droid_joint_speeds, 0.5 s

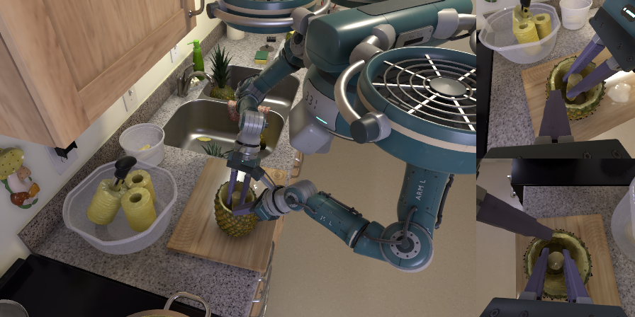R joints 30 32 -56 122 -148 84 27, 322 -50 126, 36 28 -89, 62 -79 0, 24. L joints 48 40 -82 115 37 -43 -157, 335 -10 139, 37 -60 -71, -86 -52 0, 0. Torso joints 755. Camera 583 494 854, -33 -66 -68, -89 45 -1

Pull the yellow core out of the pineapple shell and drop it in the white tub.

[0.03, 0.00, 0.02, 0.05, 0.04, 0.06, 0.02, 1.00, 0.00, 0.00, 0.00, 0.00, 0.00, 0.00, 0.00, 1.00, 0.000]
